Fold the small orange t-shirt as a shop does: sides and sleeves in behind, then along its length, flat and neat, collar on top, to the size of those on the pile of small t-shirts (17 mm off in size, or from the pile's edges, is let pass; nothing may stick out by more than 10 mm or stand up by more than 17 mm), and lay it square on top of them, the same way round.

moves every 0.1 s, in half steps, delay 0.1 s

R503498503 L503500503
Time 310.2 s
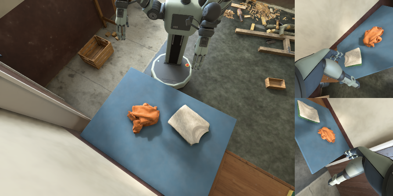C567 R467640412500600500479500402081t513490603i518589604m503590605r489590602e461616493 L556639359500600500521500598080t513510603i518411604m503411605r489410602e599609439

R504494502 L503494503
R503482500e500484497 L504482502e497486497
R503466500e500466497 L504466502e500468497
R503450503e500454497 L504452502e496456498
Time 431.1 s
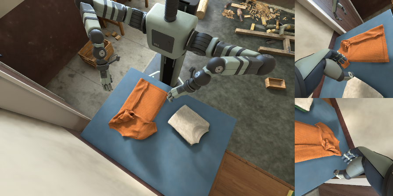C567 R441678346501600500504500400040t513513605i518565605m503565605r489566602e417612433 L534675325500600500597500524040t512487605i518435605m503435605r489434602e624628341

R504534461500520503500
R505538455498522501500t500498500r500501500
R504540451499522498500i500501500m500501500r500502500
R505544449500520500500i500501500m500501500
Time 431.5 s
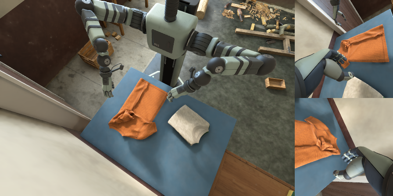C567 R442685338500600500490500401043t512512605i518567605m503567605r489567602e420612422 L534675325500600500597500524040t512487605i518435605m503435605r489434602e624628341

R505546449498520501500t500499500i500501500m500501500
R505546449498520501500t500498500i500502500m500502500r500501500
R505546452498520501500
R506548459500522500500r500502500e526536440
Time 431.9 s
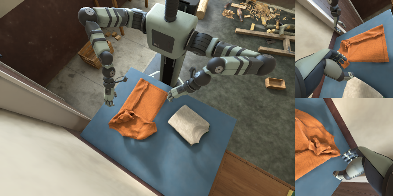C567 R443694326500600500475500403046t512510605i518568605m503568605r489569602e425615408 L534675325500600500597500524040t512487605i518435605m503435605r489434602e624628341

R505546465500522500500t500499500i500501500m500501500
R506542475498520501500t500499500i500501500m500501500
R505540483498518501500
R505540493497512500500
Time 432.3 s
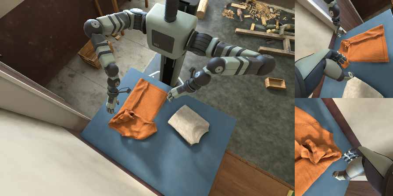C567 R445704318500600501461500408048t512509605i518570605m503570605r489570602e431622396 L534675325500600500597500524040t512487605i518435605m503435605r489434602e624628341

R504540499
R501540502500500500500
R501538502
R501532502
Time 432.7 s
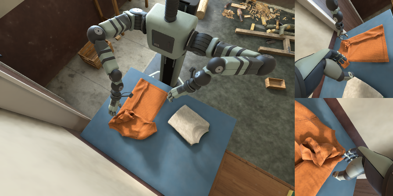C567 R446713317500600500456500410049t512509605i518570605m503570605r489571602e433627392 L534675325500600500597500524040t512487605i518435605m503435605r489434602e624628341

R504522499
R507510499
R509502498
R512498496
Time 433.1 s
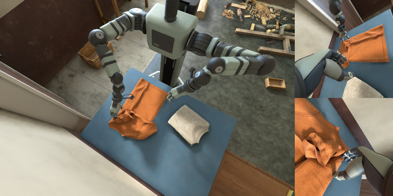C567 R446718316500600500456500410049t512509605i518570605m503570605r489571602e434630390 L534675325500600500597500524040t512487605i518435605m503435605r489434602e624628341

R517500492
R520500489
R521500488
R523498487
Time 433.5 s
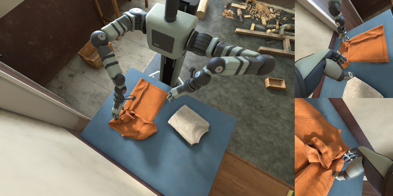C567 R450718314500600500456500410049t512509605i518570605m503570605r489571602e436631388 L534675325500600500597500524040t512487605i518435605m503435605r489434602e624628341

R524498486
R524498486
R524498486
R524498486
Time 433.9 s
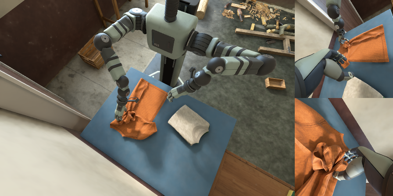C567 R454718311500600500456500410049t512508605i518570605m503570605r489571602e440632385 L534675325500600500597500524040t512487605i518435605m503435605r489434602e624628341

R523498487
R522500490
R520500489e512516490
R517498492e512512490
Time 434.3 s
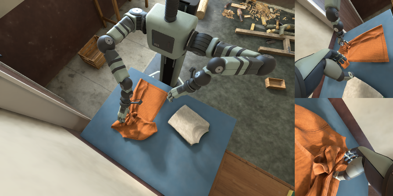C567 R459718308500600500456500410049t512508605i518570605m503570605r489571602e445632382 L534675325500600500597500524040t512487605i518435605m503435605r489434602e624628341

R511498494
R506498498t501499500
hold
hold
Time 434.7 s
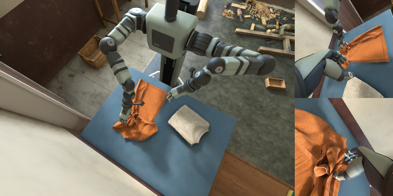C567 R462718306500600500456500410049t512508605i518570605m503570605r489571602e447634380 L534675325500600500597500523040t512487605i518435605m503435605r489434602e624628341

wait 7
R494498505
R491498508
R488498510
R484500513
